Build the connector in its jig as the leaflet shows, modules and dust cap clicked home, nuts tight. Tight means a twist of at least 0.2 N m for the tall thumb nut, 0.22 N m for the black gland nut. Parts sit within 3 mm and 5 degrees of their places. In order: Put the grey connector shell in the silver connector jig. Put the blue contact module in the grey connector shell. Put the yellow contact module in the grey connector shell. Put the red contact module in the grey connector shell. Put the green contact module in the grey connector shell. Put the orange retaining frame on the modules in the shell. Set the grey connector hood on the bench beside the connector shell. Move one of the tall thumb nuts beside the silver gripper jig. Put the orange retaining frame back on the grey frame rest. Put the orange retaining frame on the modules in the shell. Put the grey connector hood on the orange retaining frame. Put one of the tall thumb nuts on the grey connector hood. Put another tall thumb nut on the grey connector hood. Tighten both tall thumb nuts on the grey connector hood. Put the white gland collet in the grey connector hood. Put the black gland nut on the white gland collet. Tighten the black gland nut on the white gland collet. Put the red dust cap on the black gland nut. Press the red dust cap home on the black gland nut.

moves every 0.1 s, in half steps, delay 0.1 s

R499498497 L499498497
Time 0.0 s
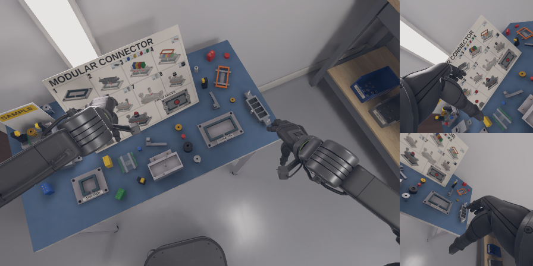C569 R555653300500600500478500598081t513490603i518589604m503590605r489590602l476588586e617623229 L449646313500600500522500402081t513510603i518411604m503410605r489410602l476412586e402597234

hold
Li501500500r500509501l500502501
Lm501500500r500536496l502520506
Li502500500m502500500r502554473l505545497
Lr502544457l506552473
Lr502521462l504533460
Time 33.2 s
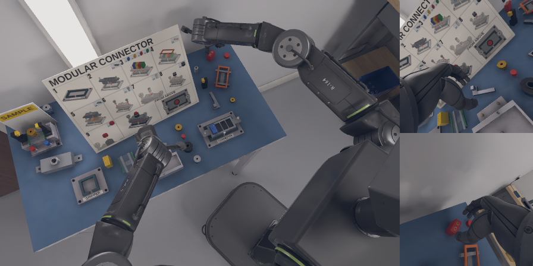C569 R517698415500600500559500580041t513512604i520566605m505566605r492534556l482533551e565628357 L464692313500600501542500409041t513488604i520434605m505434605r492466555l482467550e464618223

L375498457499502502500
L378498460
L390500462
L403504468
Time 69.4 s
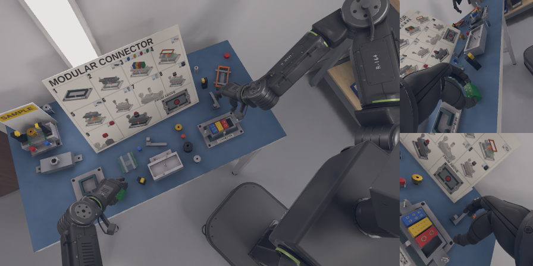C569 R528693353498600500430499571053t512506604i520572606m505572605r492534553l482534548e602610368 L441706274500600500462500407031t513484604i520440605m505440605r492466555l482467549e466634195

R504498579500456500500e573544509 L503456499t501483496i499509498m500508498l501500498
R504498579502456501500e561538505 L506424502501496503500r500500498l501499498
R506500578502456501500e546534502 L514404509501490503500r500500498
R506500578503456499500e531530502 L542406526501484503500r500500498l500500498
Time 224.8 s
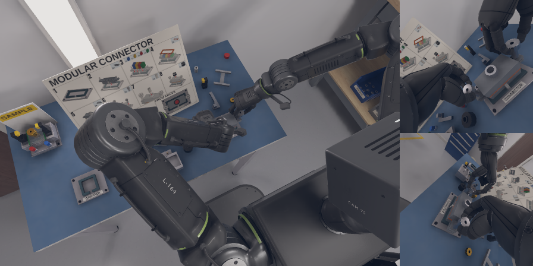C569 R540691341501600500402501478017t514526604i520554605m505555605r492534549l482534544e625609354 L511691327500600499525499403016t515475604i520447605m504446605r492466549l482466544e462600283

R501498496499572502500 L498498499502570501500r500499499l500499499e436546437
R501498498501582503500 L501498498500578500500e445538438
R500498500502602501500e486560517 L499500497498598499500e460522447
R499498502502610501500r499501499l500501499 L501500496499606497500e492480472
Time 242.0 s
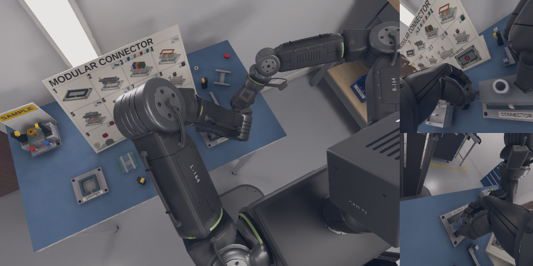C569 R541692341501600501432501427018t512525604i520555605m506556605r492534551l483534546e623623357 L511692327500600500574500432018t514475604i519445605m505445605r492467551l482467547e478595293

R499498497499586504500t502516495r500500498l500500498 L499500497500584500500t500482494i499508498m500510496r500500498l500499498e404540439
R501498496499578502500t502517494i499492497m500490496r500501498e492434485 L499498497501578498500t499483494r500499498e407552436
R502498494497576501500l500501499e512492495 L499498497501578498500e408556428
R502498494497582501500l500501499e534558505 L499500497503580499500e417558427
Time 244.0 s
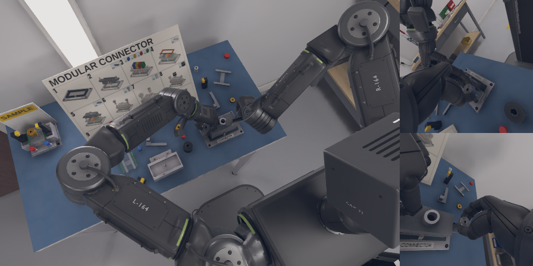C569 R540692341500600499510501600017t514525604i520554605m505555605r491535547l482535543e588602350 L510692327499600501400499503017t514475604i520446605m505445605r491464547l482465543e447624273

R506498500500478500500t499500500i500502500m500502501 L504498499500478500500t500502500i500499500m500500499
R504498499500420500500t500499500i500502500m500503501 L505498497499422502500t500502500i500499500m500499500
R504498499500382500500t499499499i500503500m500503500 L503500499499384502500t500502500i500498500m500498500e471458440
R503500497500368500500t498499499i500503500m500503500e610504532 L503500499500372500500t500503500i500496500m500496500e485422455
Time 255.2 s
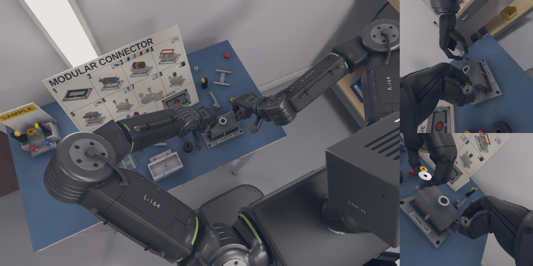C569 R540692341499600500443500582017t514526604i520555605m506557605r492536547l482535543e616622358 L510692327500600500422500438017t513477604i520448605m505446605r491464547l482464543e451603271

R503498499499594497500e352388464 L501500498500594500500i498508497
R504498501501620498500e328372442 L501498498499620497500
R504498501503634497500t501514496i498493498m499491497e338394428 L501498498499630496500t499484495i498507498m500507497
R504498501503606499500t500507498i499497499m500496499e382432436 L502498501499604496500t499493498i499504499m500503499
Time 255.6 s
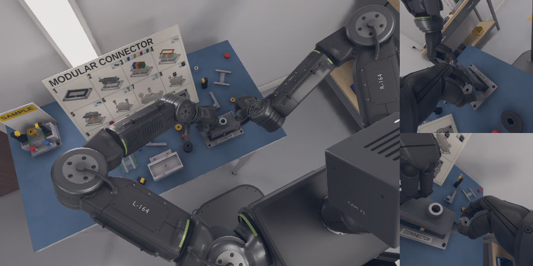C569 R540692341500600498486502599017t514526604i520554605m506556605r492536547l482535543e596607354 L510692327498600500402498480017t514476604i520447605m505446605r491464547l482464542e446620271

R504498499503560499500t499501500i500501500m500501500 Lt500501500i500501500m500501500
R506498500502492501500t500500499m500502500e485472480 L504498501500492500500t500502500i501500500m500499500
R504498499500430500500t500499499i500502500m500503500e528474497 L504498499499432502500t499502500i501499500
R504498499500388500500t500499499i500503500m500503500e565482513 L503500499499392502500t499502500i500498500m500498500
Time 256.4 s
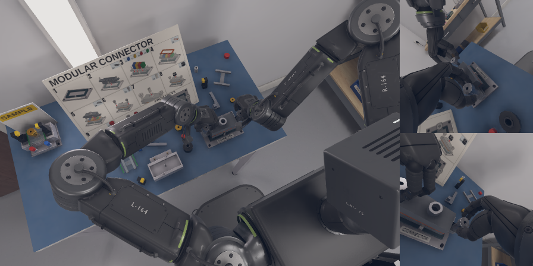C569 R540692341501600499463501593026t514521604i520559605m506561605r492536547l482535543e595596349 L510693327498600500410498456028t514481604i521441606m505441605r491464547l482465543e446616269

R503500499501416503500m500501500r500498503l500499503e616556525 L506496494499424497500r500501503l500501504e490512484
R503500497501404503500t499498500r500498504l500499505e622558514 L504498495499410497500
R501498498499388502500r500499505e614550504 L500498500503390499500r500500502l500500502
R501496498501396503500e583530498 L499494504506396500500i500501500
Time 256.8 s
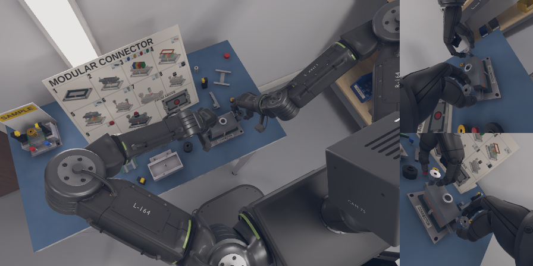C569 R540692341501600499422501562028t513519604i520560605m506561605r492534550l482534546e614605354 L511692326499600498441498419031t513482605i520439606m505439605r492466552l482467548e446614266

R500496500501418504500r500500503l500500501e544508495 L500494506506418500500
R500496500501438504500l500500501 L501496504504440499500r500500502l500500501
R500498500499448504500r500500502 L500498500502450501500
R501498498499452502500e456436481 L499500497500454500500e517506533
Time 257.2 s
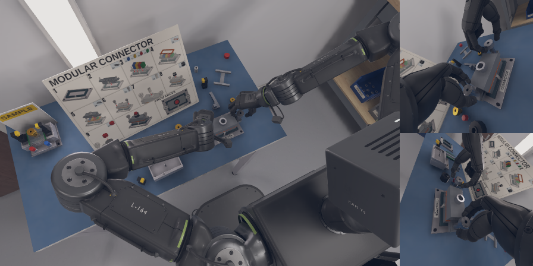C569 R541692341501600500401501515029t513519604i520560605m506561605r492534554l482534548e624607353 L510692327500600500489500401031t513482605i520440606m506439605r492466554l482467549e445622269

R500498500500454500500l501499501e456448486 L501498498500456500500
R499498502502456501500e477478494 L501500498500456500500e525490540
R497498501501458503500 L503498499499458502500e530482543
R499498497501458503500 L503500499499458502500e534474545
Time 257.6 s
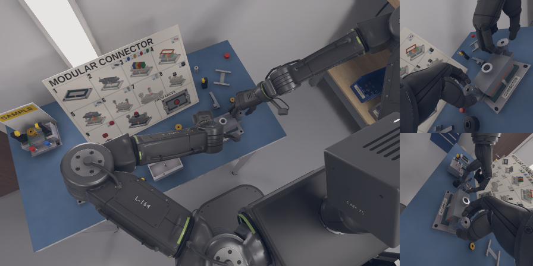C569 R541692341501600500401501487029t513519604i520560605m506561605r492533556l482533550e619599351 L510692327501600500516500401031t513482605i520440606m506439605r492466555l482467550e448623275

R501498496499458502500 L503498499499458502500e534470543
R503498497499456502500e540590519 L503500499499458502500e539468542
R503498497500456500500 L501498498500460500500e541464541
R503500499500444500500 L501500496500446500500e567440553
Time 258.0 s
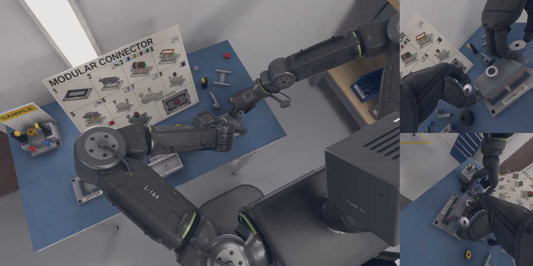C569 R540692341500600500407500463029t513519604i520560605m506561605r492533556l482533550e625611354 L510692327500600500540500408031t513482605i520440606m506439605r492466555l482467550e454618282

R501500498500414500500 L501500496500416500500e607408571
R501500498500386500500t500503501i500497501m500496501 L499498497499388502500t500493500i500506500m500505500e639400577
R501498498497368501500 L498496499499372504500e642416567
R499498496497382501500t500504500i500496500m500495500 L500496500501386503500i500506500m500505500e613446547
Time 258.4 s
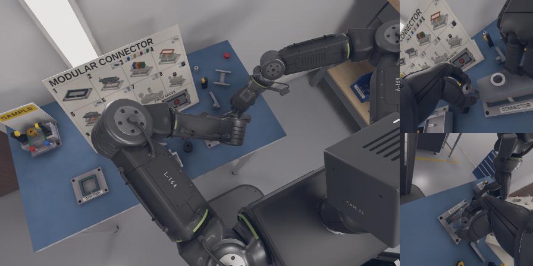C569 R541692341501600501433501426028t513519604i520560605m506560605r492533556l482533550e623622357 L510692327501600500575499434028t513481605i520441606m506440605r492466555l482467550e469606292

R497498495497424501500t500505500i500495500m500499500 L501496498501426503500t500498499i500502499m500501499
Rt500504499i499497499m500497499r500500499 Lt501491497i499504498m500503498r500500499l501500499
Rt500510498i499495499m499495498r500500498l500500499 Lt503484495i499507498m499506498r500500497l501500498
Rt501515495i499493498m499492497r500500497l500500498 Lt503483495i499507498m499507498
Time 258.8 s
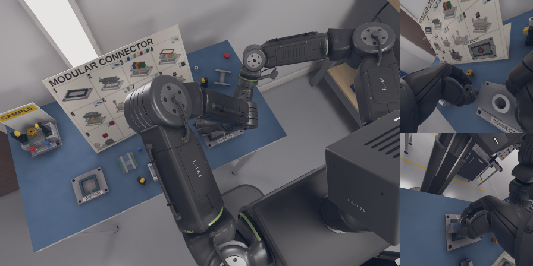C569 R540692341500600499479499402021t513523605i520555606m506557606r492533556l482533550e613626359 L510692327500600501598500479020t512477605i520445605m506444605r492466555l482467550e483599298

Rl501500498 Lt502487496i499506498m500505498l501500498
R499498497503504499500t500513496r500500497l501500498 L501498498500504500500i499507498m500505498r500500498l500500498e503496499
R499498497503540499500l501500498 L499498497500528500500r500500498e514472490
R499498497502584501500r500500498l500500498 L499498497500558500500r500500498l500500498
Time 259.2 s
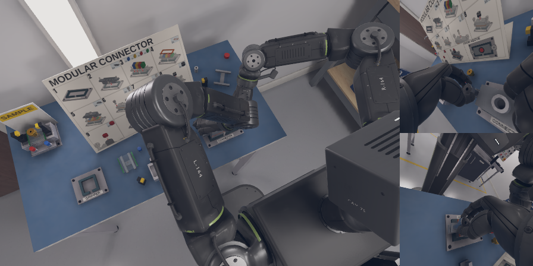C569 R541692341500600500479500402017t514525604i520554605m505555605r492533553l483533547e612626359 L510692327500600500598500479018t512476604i520445605m505444605r492466552l483467547e483599298

R501498498500618500500r500500498l500500498 L499496496500582500500
R501498498499628502500t501513496m500493498r500500498l500500498e577458483 L501498496498592499500t502486496r500500498l500499498e449490469
R499498497499616502500t502515495i499493498m500491497r500500498 L501498498500582500500t502485495i499509498m500506498r500500498e430514469
R499498497499596502500t503517495i499492498m500490497r500501498l500501499 L499498497500568500500t501483494i498510497m500507497r500499498l500499498e428522468
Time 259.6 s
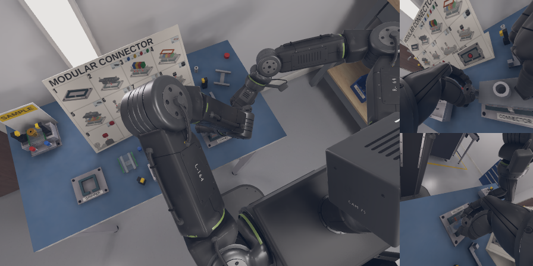C569 R541692341501600501430501429017t511525604i520553605m505556605r492533550l482533545e624623357 L510692327500600500582500442018t513476604i520445605m505445605r492466550l482467545e481594295

R499498497499582502500t504518494l500501499 L499498497501558498500t501482494i498511497
R501498498499572502500e482424484 L501498498501552498500r500499499l500499499
R502500494497562501500t504516495i498494498m499491497r500501499l500501499e490460491 L501500498500550500500m500507498r500499499l500499499e455510471
R502500494497554501500t504512496i498496498m499492497 L501500496500548500500e449522469
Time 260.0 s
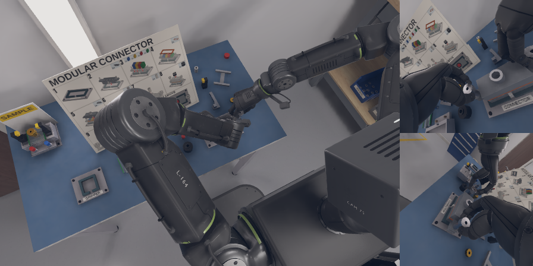C569 R540692341501600501403501475016t511525604i521552605m506556605r492534548l482534544e625609354 L510692327500600500555500416018t514475604i520444605m505445604r492465548l482466543e471597289

R501502498499550502500t505512497 L501500498500546500500e442530464
R500502500502550501500t506514496i499495499m500491497r499501499 L501500498500546500500e441534462
R499500502502550501500t507516495i499494498m499489496l500501500 L501500498500548500500e442534458
R501500503500550500500t507518494i499493498 L500500500500548500500e449534458
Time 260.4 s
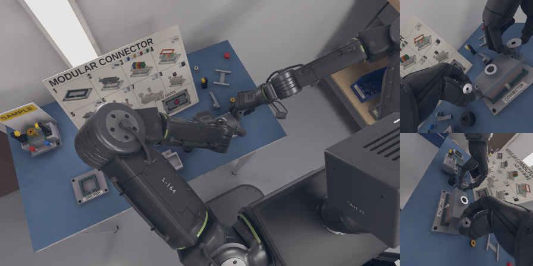C569 R540692341500600500400500504017t510525604i520552605m506556605r492535547l482535543e628612354 L510692327500600500529500404018t514475604i520445605m505445605r492465547l482465543e462601284

R501500503500548500500r500501500 L500500500501548498500e453532457
R501500503500548500500 L502500501501546498500e457530459
R502500501500548500500t507518494m500488496 L503500499501546498500t499483494r499499500e462528460
R504500501502550501500 L503500499500546500500e468524464
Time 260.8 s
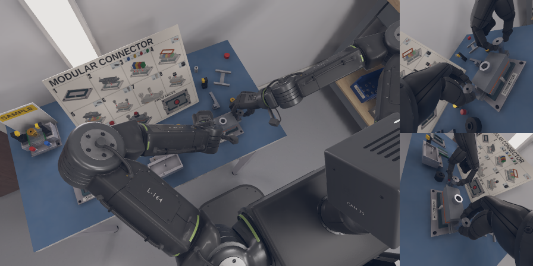C569 R540692341500600500405500532016t511525604i520552605m505557605r491536547l482535543e628619355 L510692327500600500501500400018t514475604i520445605m505445605r492465547l482465543e454606277

R504500501502550501500 L503500499500548500500e473520466
R502500501502546501500t509518494m499487495 L502500501502544501500
R502500501500532500500 L502500501502530501500e487510483
hold
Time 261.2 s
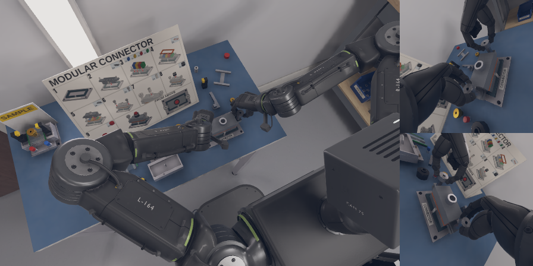C569 R540692341500600500418500557016t509525604i521552605m506557606r492536547l482535543e625622356 L510692327500600500474500403018t514475604i520445605m505446605r491464547l482465543e449609271

Rt511518494 L504500499500506500500t497483494
hold
hold
R504500501500498500500t512517494m499488495 L503500499500498500500i499510497m500505498
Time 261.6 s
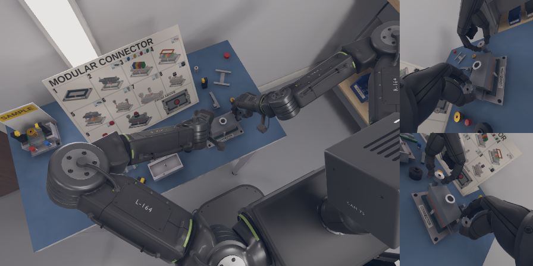C569 R540692341500600500422500562016t509525604i521552605m505557606r492536547l482535543e623623357 L510692327500600501468501405018t514475604i519445605m505446605r491464547l482465543e448610270

R504498501500490500500t506508498i499497499m500494498 L503498499500488500500t499492498i500505499m500502499e497516501
R503498503500476500500t499500500i500501500m501500500 L504498499498474499500t501500500i500499500m501500500e494530504
R503498503500456500500t499499500m501501500 L504498499498440499500t500501500m500499500
R504498501500436500500t499499500i500502500m500502500 L503498499498406499500t500501500i500498500m500498500e524534554
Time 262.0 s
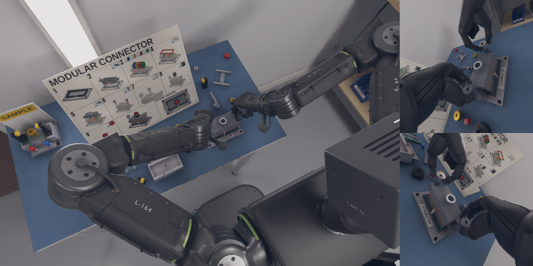C569 R540692341500600500418500558018t510525604i522552605m505557606r492536547l482535543e625622357 L510692327500600500474500403019t513477604i520445606m505445605r491464547l482465543e448612270

R504498499500422500500t500499500i500502500m500503500 L504498499500382500500t500501500i500498500m500498500e556506588
R504498499500418500500t500497500i500503500m500504500e514460490 L504498499502372501500t501503500i500496500m500497500e593462608
R502498501500416500500t502495500i499506500r500499503l500500502e504470493 L503498499501370503500m500497500e625428612
R500496500499422502500i499506500m500501499l500498504e503490497 L500498500501376504500e638414598
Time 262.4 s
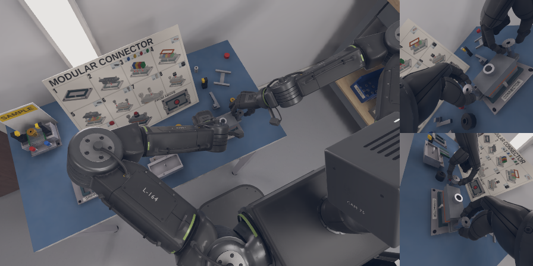C569 R541692341501600500402501521023t509523604i522556605m505560606r492536547l482535543e629617355 L511692327502600499533498406024t513479604i520442606m505442605r491464547l482465543e454614281

R498494499499444504500t503497500i498504500r500497504l501497504 L500496500503410505500t500501500r500500501l500500501e607434564
R496494499499470504500i499501500r500499504l501498504 Lt499501500r500502503l500501503
Rr500499504l500500502 L499496497
Rt501503500i500498500m500498500r500500504l500500503 Lt499497500i500503500m500502500r500502507l501502506
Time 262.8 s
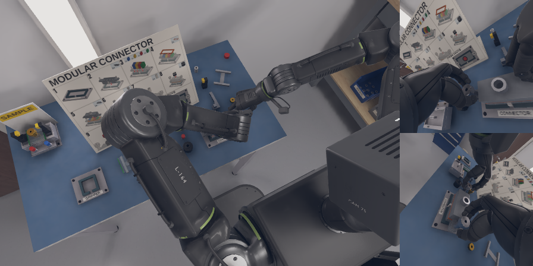C569 R541692341500600500401500485030t512518604i520561605m505561605r492533552l482533547e630616354 L511692327501600500579500438028t514481604i520440606m505440605r491465548l481465544e472603294

Rt500504500i500493500m500496500 L497498497t499495500i500506500m500504500
Ri500496500
Rt500504500i500496500m500496500 Lt500496500i500506500m500504500
Ri500496500m500496500 Lt500498500m500504500
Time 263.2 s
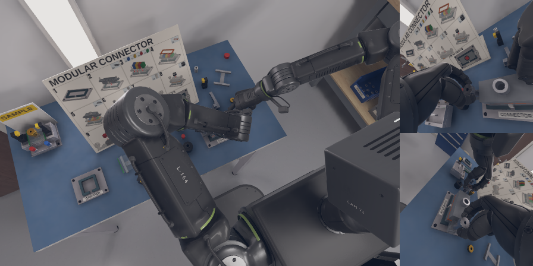C569 R540692341500600500401500484023t513521604i520556605m505558605r492533556l482533550e629616354 L510692327500600500580500440021t513477604i520444606m505443605r491467555l482467549e473602294

Rt500503500i500498500m500496500 Lt500496499i500503499m500502499
Rm500499499 Lt501489497i499505498m500504498r500499498l500500499
Rt501510497i499496498m500496498r500500498l500500498 Lt502481494i499508497m500507497r500500497l501500498
Rt502518494i498492497m500493497l501500498 Lt502481494i499509497m500508497
Rt502518494m499492497r500500497 Li499510497m500509497r500500498l501500498
